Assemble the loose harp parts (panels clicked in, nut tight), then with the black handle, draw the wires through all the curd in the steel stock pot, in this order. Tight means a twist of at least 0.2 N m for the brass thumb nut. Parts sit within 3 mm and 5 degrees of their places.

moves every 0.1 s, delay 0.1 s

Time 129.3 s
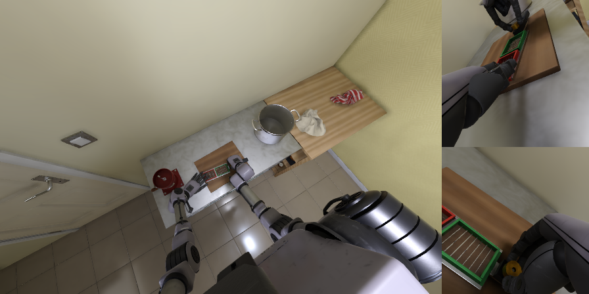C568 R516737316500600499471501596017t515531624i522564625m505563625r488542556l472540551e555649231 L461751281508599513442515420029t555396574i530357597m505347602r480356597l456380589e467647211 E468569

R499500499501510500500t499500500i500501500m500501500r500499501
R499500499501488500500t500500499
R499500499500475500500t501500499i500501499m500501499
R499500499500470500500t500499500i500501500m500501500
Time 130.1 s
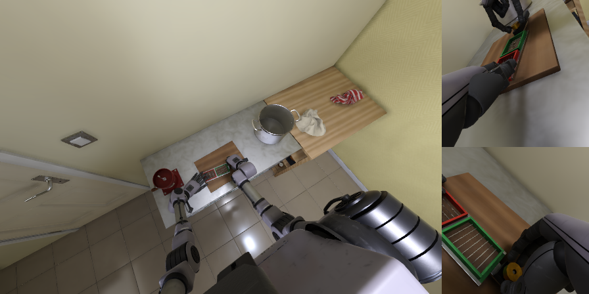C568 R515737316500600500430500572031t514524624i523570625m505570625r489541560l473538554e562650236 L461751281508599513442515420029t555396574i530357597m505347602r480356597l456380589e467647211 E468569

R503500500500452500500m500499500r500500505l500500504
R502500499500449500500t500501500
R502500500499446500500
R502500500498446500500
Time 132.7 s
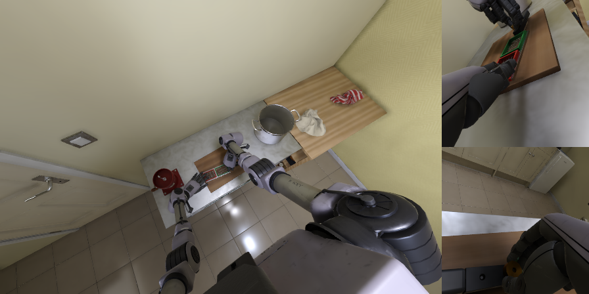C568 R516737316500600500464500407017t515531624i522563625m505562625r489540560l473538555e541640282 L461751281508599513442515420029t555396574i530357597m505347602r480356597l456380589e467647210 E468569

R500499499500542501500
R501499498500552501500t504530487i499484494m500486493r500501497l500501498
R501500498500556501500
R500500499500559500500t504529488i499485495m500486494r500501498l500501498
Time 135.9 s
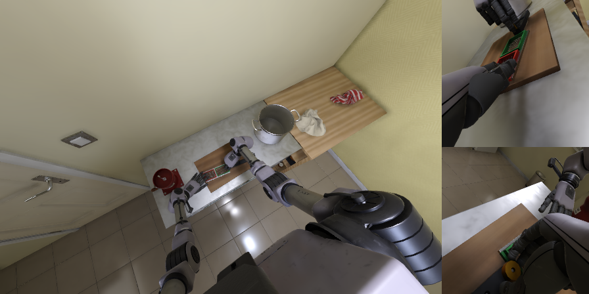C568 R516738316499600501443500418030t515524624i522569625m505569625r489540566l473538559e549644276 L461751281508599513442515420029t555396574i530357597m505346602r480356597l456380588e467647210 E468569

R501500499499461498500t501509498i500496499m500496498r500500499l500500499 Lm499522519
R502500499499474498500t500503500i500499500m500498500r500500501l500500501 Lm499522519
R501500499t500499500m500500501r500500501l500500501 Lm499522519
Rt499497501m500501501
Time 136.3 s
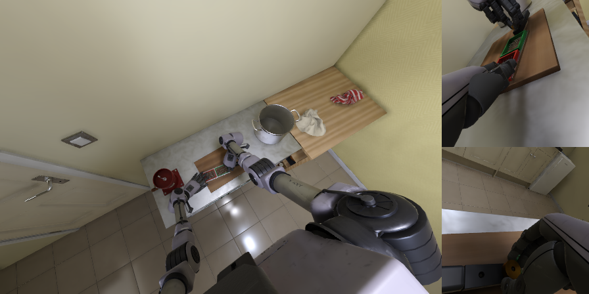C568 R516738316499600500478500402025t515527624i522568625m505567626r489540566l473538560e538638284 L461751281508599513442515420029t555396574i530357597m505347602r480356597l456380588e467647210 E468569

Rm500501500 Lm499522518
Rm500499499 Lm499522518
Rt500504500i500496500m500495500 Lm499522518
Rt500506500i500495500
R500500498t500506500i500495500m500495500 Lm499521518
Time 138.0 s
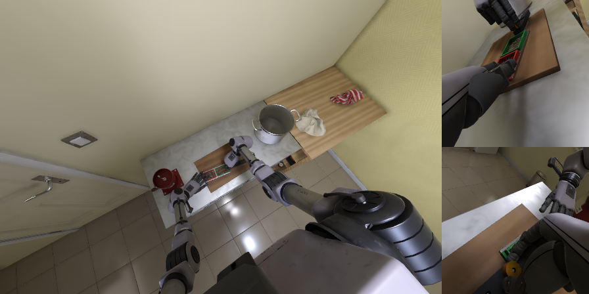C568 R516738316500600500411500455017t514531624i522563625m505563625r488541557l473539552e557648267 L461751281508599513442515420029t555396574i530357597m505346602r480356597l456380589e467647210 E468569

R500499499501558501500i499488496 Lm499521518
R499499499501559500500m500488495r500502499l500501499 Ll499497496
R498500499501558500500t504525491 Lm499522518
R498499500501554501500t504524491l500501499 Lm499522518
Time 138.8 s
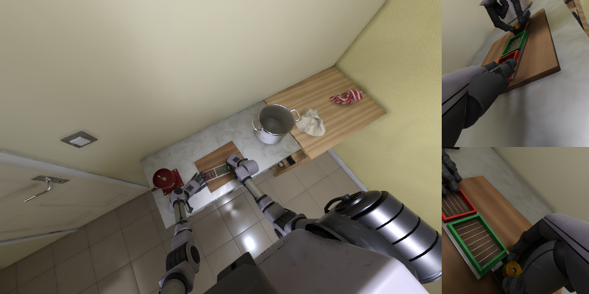C568 R516738315500600499439501579017t514531624i522563625m505563625r488543556l472540550e559650233 L461751281508599513443515420029t555396574i530357597m505347602r480356597l456380589e467647210 E468569

R499500500501532500500 Lm499521518
R499500500501529499500t502514496i500494498m500493497 Lm499522518
R499500500501526499500t500501500i500499500m500499500 Lm499522518
Rt500499500i500501500m500501500 Lm499522518
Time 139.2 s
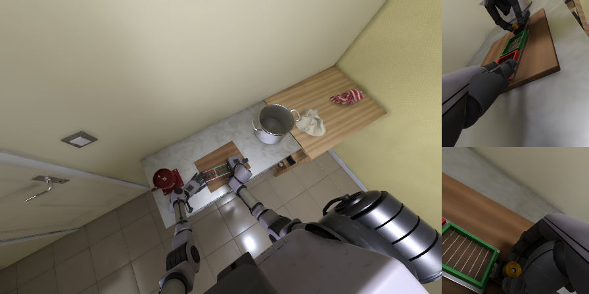C568 R515738316500600500480500598020t513529625i522564625m505563626r488543556l472540550e554649230 L461751281508599513442515420029t555396574i530357597m505347602r480356597l456380589e467647210 E468569

R499500499501494500500 Lm499522518
R499500499500478500500t501500500i500501500m500501500 Lm499521518
R500500499500470500500i500501500 Lm499521518
R499500499500469500500t500497500i500504500m500504500 Lm499521518
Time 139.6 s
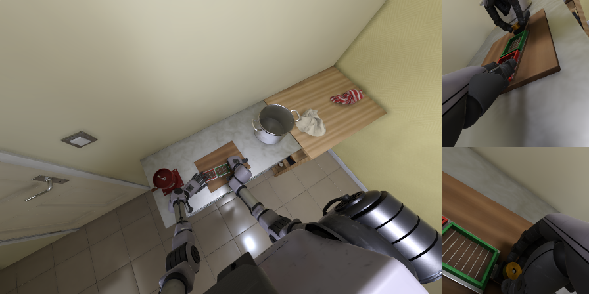C568 R515738315500600500456500590023t514527625i522565625m505565626r488543556l472540550e556649231 L461751281508599513442515420029t555396574i530357597m505347602r480356597l456380588e467647210 E468569

R500500499500469499500t500495499i500505500m500505499r500498504l500498504 Lm499521518
R501500500499464499500i500503500r500497506l500499504 Lm499522519
R502500500499458500500t501499500r500498507l500499505 Lm499522519
R502499500500453501500r500499506l500499505 Lm499522519
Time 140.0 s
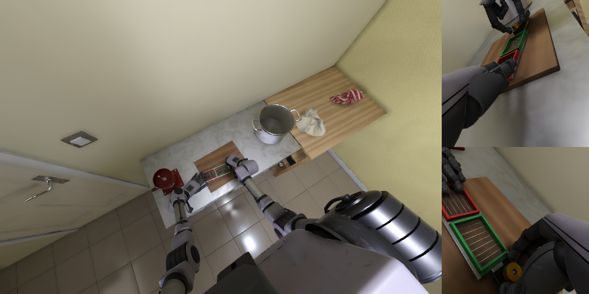C568 R516738315501600501412500548031t515523624i522569625m505570625r489540562l473538556e563650238 L461751281508599513442515420029t555396574i530357597m505347602r480356597l456380588e467647210 E468569

R502500499499450501500 Lm499522518
R502500500499448500500r500500502l500499503 Lm499522518
R502500501499446500500r500500501 Lm499522518
R502500500499445500500r500500501l500500501 Lm499521518
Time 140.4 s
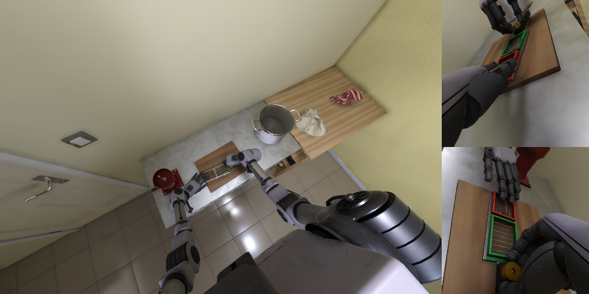C568 R516738316500600501403500474030t515524625i522569625m505570625r489540565l473537559e564650256 L461751281508599513442516420029t555396574i530357597m505347602r480356597l456380588e467647210 E468569

R501500499499445499500 Lm499521518
R501500499499446499500 Lm499521518
R501500499499445499500 Lm499521518
R501500500499451499500t500501500 Lm499522518
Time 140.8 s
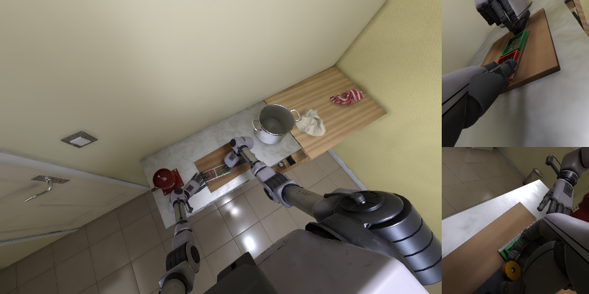C568 R516738316498600502449500414030t515524625i522569625m505570625r489540566l473537560e549645275 L461751281508599513442515420029t555396574i530357597m505346602r480356597l456380588e467647210 E468569

R501500499499461498500t500507499i500497500m500498500r500500499l500500499 Lm499522518
R502500499499474498500t500502500i500499500m500499500r500500501l500501500 Lm499522518
R501500499499487498500t500504499i500499500m500499500r500500501l500501500 Lm499521518
Rt500498500m500499500l500500501 Lm499521518
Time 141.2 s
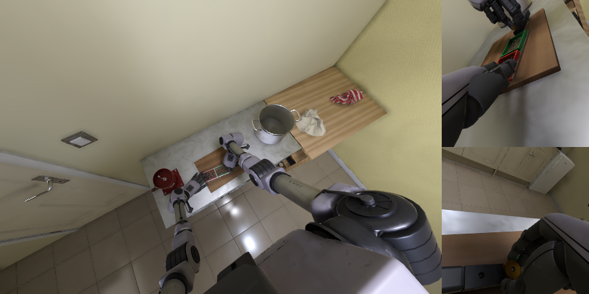C568 R516738316499600500479500402024t515528624i522567625m505568625r489540567l473538559e538638284 L461751281508599513442516420029t555396574i530357597m505347602r480356597l456380588e467647210 E468569

Rl500499500 Lm499521518
Rr500500499 Lm499521518l500501500
Rt500502500i500497500m500498500 Lm499522518
R500500498t500504500i500496500m500496500 Lm499522518l499497497
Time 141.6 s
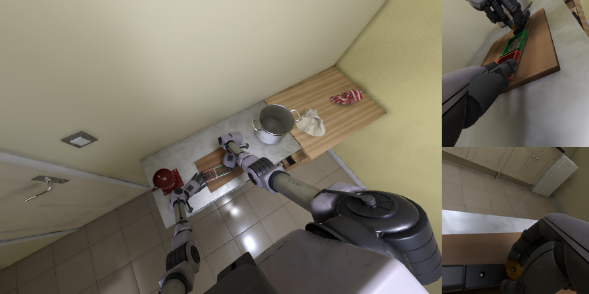C568 R516738316500600500478500402024t515528624i522566625m505567625r489540566l473537559e538638284 L461751281508599513442515420029t555396574i530357597m505347602r480356597l457382591e467647210 E468569

Ri500495500 Lm499522518
Rt500501500i500501500m500496500 Lm499521518
Rt500499500i500499500m500498500 Lm499521518
Rt501512497i499493498m500496498r500500499l500500499 Lm499521518l500501500
Rt502523493i499488496m500491496r500500497l500500497 Lm499521518
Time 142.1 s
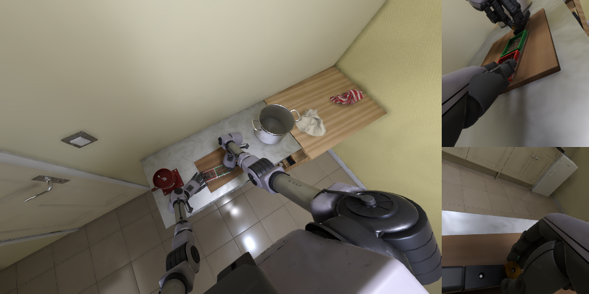C568 R516738316500600500478500402020t515529624i522564625m505563625r489540565l473537559e538638283 L461751281508599513442515420029t555396574i530357597m505346602r480356597l456379588e467647210 E468569

Rt502524492i499488496m500490496 Lm499522519
R501500499500505500500i499488496r500500497l500500497 Lm499522519l499497496
R501500499500513500500r500500497 Lm499522519
R500500499500526500500l500500498 Lm499522518
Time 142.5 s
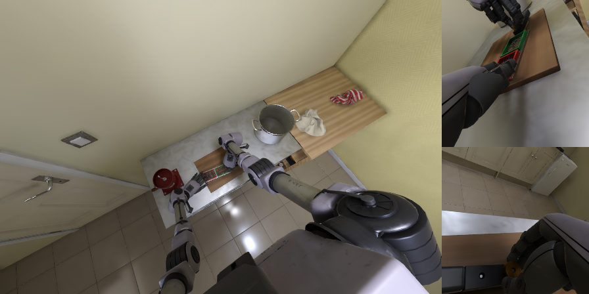C568 R516738316500600500470500405017t514530624i522563625m505563625r489540561l473537555e540640282 L461751281508599513442515420029t555396574i530357597m505347602r480356597l456381589e467647210 E468569

R500500499500540500500t504523492m500490496r500500497l500500498 Lm499522518
R500500498500551501500 Lm499522518
R500500498500555501500t504524491i499487496m500489495r500501497l500501498 Lm499521518
R500500498500558501500t505527489i499486495m500488494 Lm499521518
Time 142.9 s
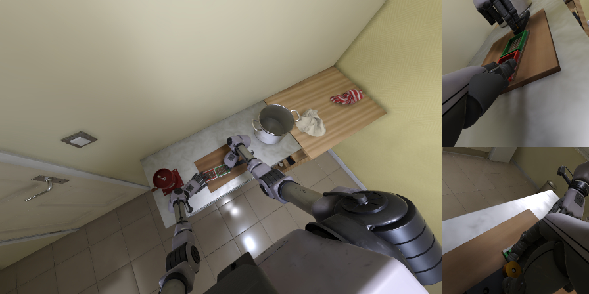C568 R516738316501600500417501444017t514530624i522563625m505563625r488540558l473538553e557648268 L461751281508599513442516420029t555396574i530357597m505347602r480356597l456380589e467647210 E468569

R500500499500559501500t505530487i499484495m500486494 Lm499521518
R499500499500558501500t505532486i499484494r500501499l500501499 Lm499521518
R499499499501559500500i499483494 Lm499521518
R498499499501555500500r500501499l500501499 Lm499521518
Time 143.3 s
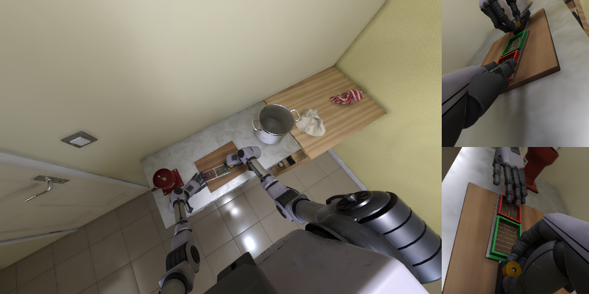C568 R516738315500600499401500515017t514531624i522563625m505563625r488542557l473539552e566650247 L461751281508599513443515420029t555396574i530357597m505346602r480356597l456380589e467647210 E468569

R497500499501548500500t506530487m500485493r500501499l500501499 Lm499521518
R497500500501542500500 Lm499522518
R497500500501538499500t506529488i499485495m500486494 Lm499522518
R498500499501533499500 Lm499522518
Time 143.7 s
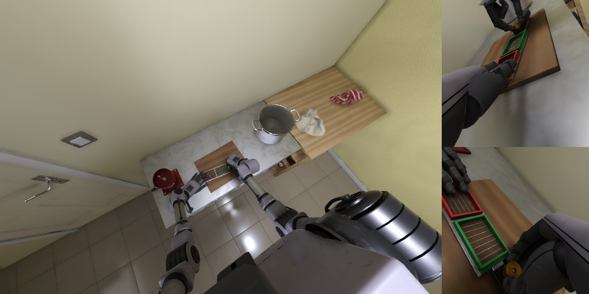C568 R516738315500600499439501579017t514531624i522563625m505563625r488543556l472540551e559650233 L461751281508599513443516420029t555396574i530357597m505347602r480356597l456380588e467647210 E468569

R499500499501531499500t506527489i499486495m500488494 Lm499521518
R499501500501529499500t503517495i499491497m500492497 Lm499521518
R499501500501527499500t500503499i500498499m500498499 Lm499521518
R499500499501516500500t499500500i500501500m500501500 Lm499521518
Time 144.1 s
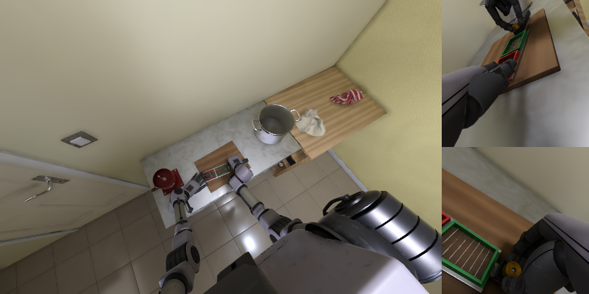C568 R516738315500600500478500597018t514530624i522563625m505563625r488543556l472540551e554649230 L461751281508599513442515420029t555396574i530357597m505346602r480356597l456380588e467647210 E468569

R499500499501495500500t500500499 Lm499521518
R499500499500478500500t501500500i500501500m500501500 Lm499522518
R499500499500471499500t501500500i500501500 Lm499522518
R499500499500469500500t500497500i500504500m500504500 Lm499522518
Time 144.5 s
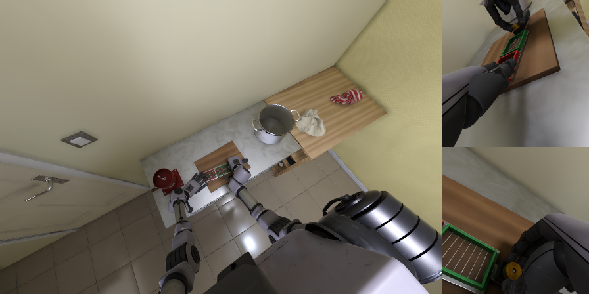C568 R515738315500600500462500593022t514528624i522565625m505565625r488543556l472540551e556649231 L461751281508599513442515420029t555396574i530357597m505347602r480356597l456380588e467647210 E468569

R500500499500469500500t500495500i500504500m500505500r500498504l500499503 Lm499521518
R501500500500464500500r500497506l501498505 Lm499521518
R502500500499458500500t501498500m500501500r500498508l500498506 Lm499521518
R503499500499454500500t501500500i500501500l500499505 Lm499521518
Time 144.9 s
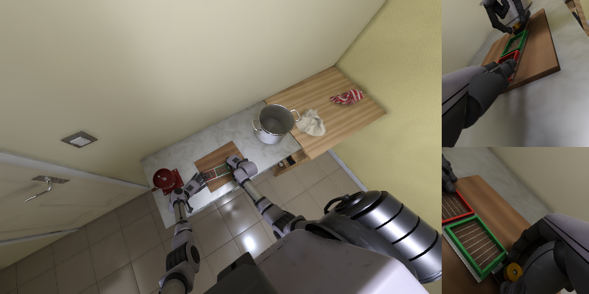C568 R515738315500600500418500557031t515523624i522569625m505570625r489540562l473538556e563650238 L461751281508599513442515420029t555396574i530357597m505346602r480356597l456380588e467647210 E468569

R503500500500450500500t500501500r500500504 Lm499522518
R502501500499446500500l500500502 Lm499521518
R501500500499446500500 Lm499522518
R501500500499446500500 Lm499521518
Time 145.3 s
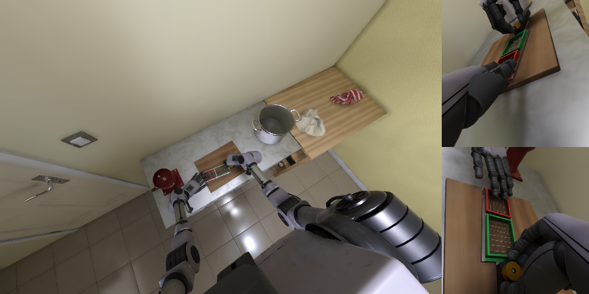C568 R516738315500600501400500495030t515524624i522569625m505569625r489540566l473538559e565650256 L461751281508599513442515420029t555396574i530357597m505347602r480356597l456380588e467647210 E468569

R502500499499446499500 Lm499521518l500501500
R501500500499446499500 Lm499521518
R501500500499446499500 Lm499521518l499497497
R501500500499450499500 Lm499521518
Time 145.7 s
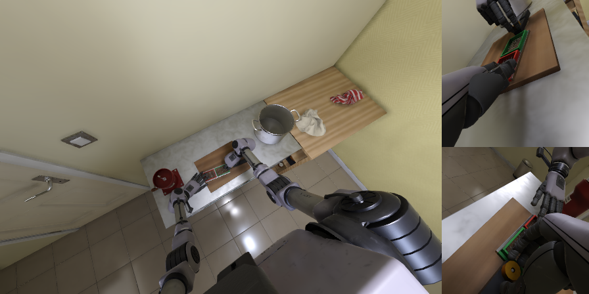C568 R516738316499600502433500426030t515524624i522569625m505569625r489540566l473538559e550645274 L461751281508599513442515420029t555396574i530357597m505347602r480356597l457382591e467647210 E468569

R501501499499460498500t501506499i500496499m500497499 Lm499522519
R501500499499472498500t501515496i499492498m500493498r500500497l500500498 Lm499522519
R502500499499486498500t500501500i500499500m500499500r500500501l500500501 Lm499522519l500501500
Rt500503500i500498500m500499500r500501500l500500499 Lm499522518
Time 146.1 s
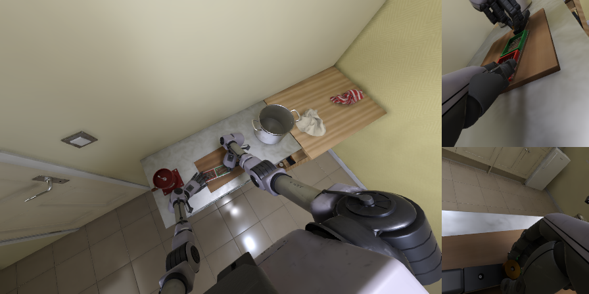C568 R516738316499600501477500403020t515530623i522566625m505565624r489540564l473538558e538638284 L461751281508599513442515420029t555396574i530357597m505347602r480356597l456379587e467647210 E468569

R501500498t501507498i500496499m500498499r500500497l500500498 Lm499522518
Rt501507498i500497499m500498499r500500497 Lm499521518l499497496
Rt500505499i500497500m500498500r500500497l500500498 Lm499521518
Rt501514496i499493498m500494498r500500497l500500498 Lm499521518
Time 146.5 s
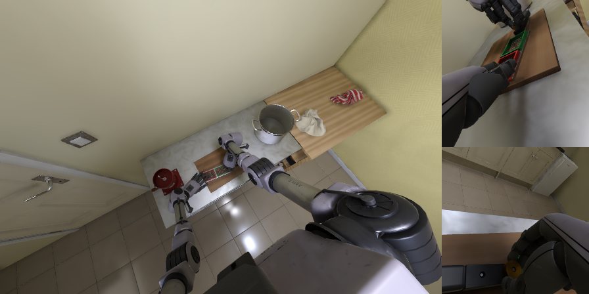C568 R516738316500600500478500402020t515530623i522566625m505565624r489540562l473538556e538638284 L461751281508599513442516420029t555396574i530357597m505347602r480356597l456381589e467647210 E468569

Rt503531487i499483495m500486495l500500498 Lm499521518
R501500499t507546473i498475489m500478489r500501498l500500498 Lm499521518
Rt506541477i498478491m500481491r500501498l500501498 Lm499521518
R501499499500504500500t505536483i498481493m500484493r500501497l500501498 Lm499521518
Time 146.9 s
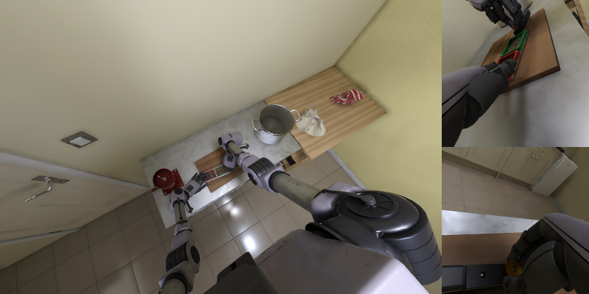C568 R516738316500600500478500402016t515532623i522564625m505563624r488541559l473538554e538638284 L461751281508599513442515420029t555396574i530357597m505347602r480356597l456380589e467647210 E468569

R500499498500513500500t505533485i499482494m500485494l500501498 Lm499521518
R500500498500525500500t505531486i499483494m500485494r500501498l500501498 Lm499521518
R500500499500539500500t505528488i499485495m500487495 Lm499521518
R500500499500544501500t506533485i499482494m500484493r500501499l500501499 Lm499521518
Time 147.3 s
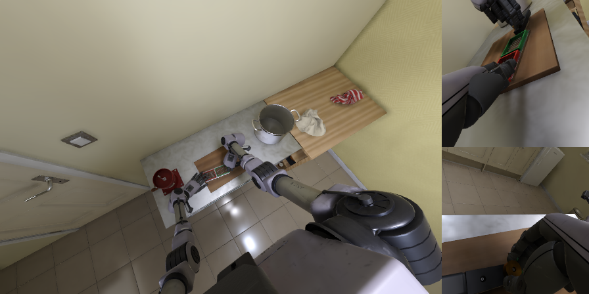C568 R516738315501600500446500416017t514532623i522564625m505563624r488542556l472539551e547644276 L461751281508599513442515420029t555396574i530357597m505347602r480356597l456380589e467647210 E468569

R500500499500541501500t506537482i498480493m500483492 Lm499521518
R500500499500537500500t507541477i498477491m500480490 Lm499521518
R500500500500534500500t508545473i498475489m500478488 Lm499521518
R500500499501534501500t507540478i498478491m500481490 Lm499521518
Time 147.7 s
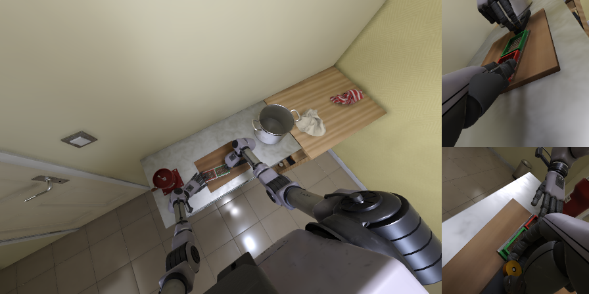C568 R516738315501600500412500452016t514532623i522564625m505563624r488543556l472540551e560649264 L461751281508599513443515420029t555396574i530357597m505347602r480356597l456380588e467647210 E468569

R499500499501534501500t507535483i499481492m500484492 Lm499522518
R500500499500532500500t508537481i498480492m500483491 Lm499521518
R500500499500527500500t509542477i498478491m500480490 Lm499522518
R500500499500523500500t509545472i498475489m500478488 Lm499521518
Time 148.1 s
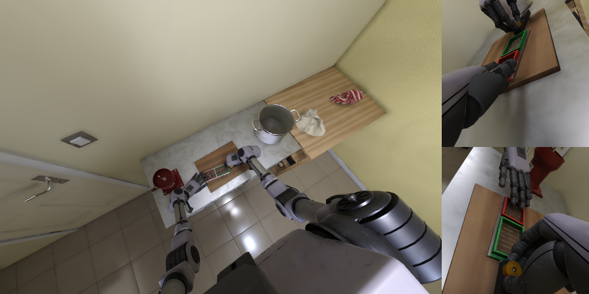C568 R516738315500600500400500502016t514532623i522564625m505563624r488543556l472540551e566650252 L460751281508599513443515420029t555396574i530357597m505347602r480356597l456380588e467647210 E468569

R500500499500522500500t509547470i498474488m500477487 Lm499521518
R500500499501522500500 Lm499521517
R499500499501521500500 Lm499521517
R499500500500521500500t509545473i498475489m500478489 Lm499521517
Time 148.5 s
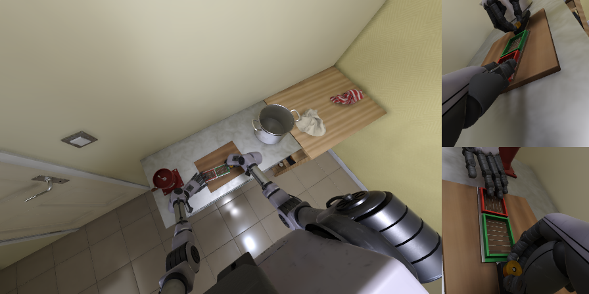C568 R516738315499600500406499534016t513532623i522563625m505563624r488543556l472540551e566650244 L461751281508599513443515420029t555396574i530357597m505347602r480356597l456380588e467647210 E468569

R500500500500521500500 Lm499521518
R500500499500522499500m500478488 Lm499521518
R500500499500521499500t509541477i498478491m500480490 Lm499521518
R499500499500522500500t508535483i498482493m500483492r500501500l500501499 Lm499521518
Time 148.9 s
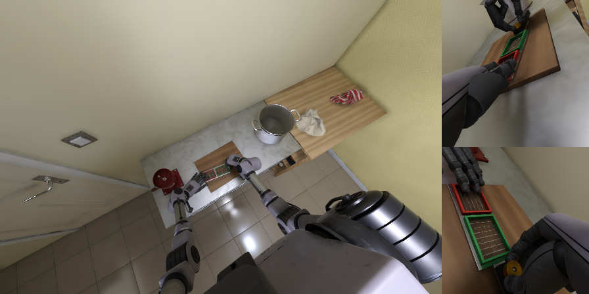C568 R516738315500600500419500558016t513532623i522563625m505563624r488543556l472540551e563650237 L460751281508599513443515420029t555396574i530357597m505346602r480356597l456380588e467647210 E468569

R500500499500522500500 Lm499522518
R500500499500522499500t509539479i498479491m500481490 Lm499522518
R500500499500522499500t509543475i498476490m500479489 Lm499522518
R500500499500522500500t510547470i498474488m500477487l500500501 Lm499521518
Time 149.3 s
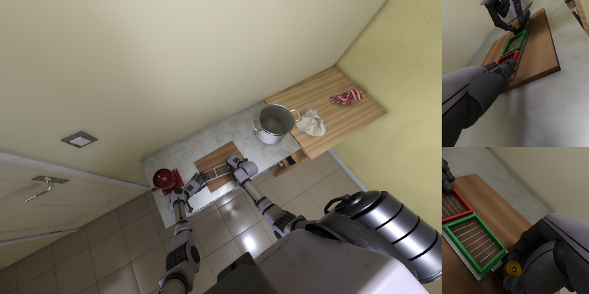C568 R516738315500600500444500583016t514532623i522563625m505563624r488544556l472541550e558649232 L461751281508599513443515420029t555396574i530357597m505347602r480356597l456380588e467647210 E468569

R500500500500523500500 Lm499521518l500501500
R500500500500519500500m500476487 Lm499521518
R500500500501514500500 Lm499521518l499497497
R501500500501510500500 Lm499522519
